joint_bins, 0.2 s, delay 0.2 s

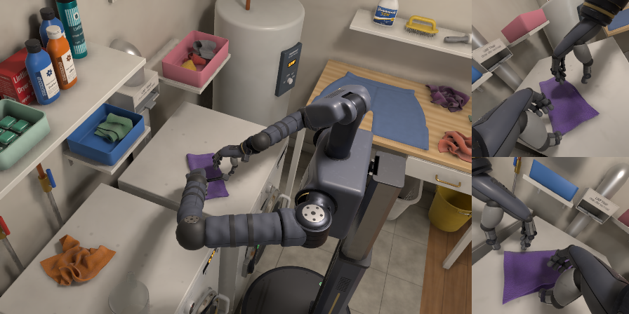R joints 31 51 -55 134 15 -80 76, 455 -158 935, 15 15 -98, 99 -10 13, 47, tips 15 16 124, 21 78 125, 4 78 125, -13 78 121, -28 81 109. L joints 88 26 -113 99 77 -22 24, 496 -48 927, -9 -21 -97, -52 85 -13, 44, tips 15 -17 124, 21 -76 125, 4 -77 125, -13 -77 121, -28 -78 110. Torso joints 742. Base. Camera 97 990 2224, 18 -68 -71, -95 -32 6

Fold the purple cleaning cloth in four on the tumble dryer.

125 107 120 126 107 102 142 128 128 128 128 128 128 128 128 128 128 128 128 128 128 128 128 117 126 142 115 151 112 87 118 128 128 128 128 128 128 128 128 128 128 128 128 128 128 128 128 128 128 128
